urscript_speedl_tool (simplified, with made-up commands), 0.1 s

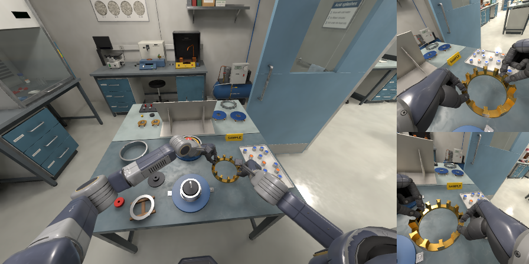R 192 544 340, -32 90 28, 56 -6 83, 0, tips 16 40 124, 18 56 125, 7 45 63, -10 41 57, -22 41 52. L 80 546 407, 39 90 -16, -50 6 -86, 0, tips 16 -39 125, 17 -55 126, 6 -45 63, -10 -42 56, -22 -41 51. Base. Camera 682, 0 66 75, 100 0 0

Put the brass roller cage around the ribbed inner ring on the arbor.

right: speedl(in_tool([0.084, -0.054, 0.019, 0.30, 0.03, -0.58]), a=5)
right: rq_move(255)
right: set_thumb([0.000, 0.000, 0.000])
right: set_index([0.000, 0.000, 0.000])
right: set_middle([0.000, 0.000, 0.000])
right: set_ring([-0.009, 0.011, -0.011])
right: set_little([0.000, 0.000, 0.000])
left: speedl(in_tool([-0.067, 0.127, -0.060, 0.28, -0.04, -0.51]), a=5)
left: rq_move(254)
left: set_thumb([0.000, 0.000, 0.000])
left: set_index([0.000, 0.000, 0.000])
left: set_middle([0.000, 0.000, 0.000])
left: set_ring([-0.009, -0.017, -0.006])
left: set_little([0.000, 0.000, 0.000])
set_base([0.000, 0.000, 0.00])
